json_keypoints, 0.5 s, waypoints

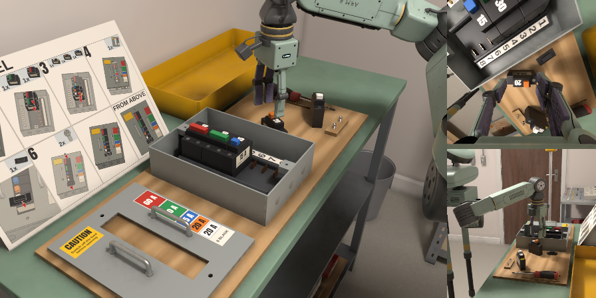R 616 -136 124, 0 1 -100, 82 -57 -1, 56. Base. Camera 300 608 548, 42 -71 -56, -86 -50 0
{"arm": {"points": [616.1, -137.1, 243.9, 584.8, -114.5, 124.1, 647.1, -158.2, 123.7]}, "base": [0.0, 0.0, 0.000]}

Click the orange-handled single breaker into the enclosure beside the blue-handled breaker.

{"arm": {"points": [616.7, -137.7, 205.4, 585.4, -115.2, 85.6, 647.5, -159.1, 85.3]}}
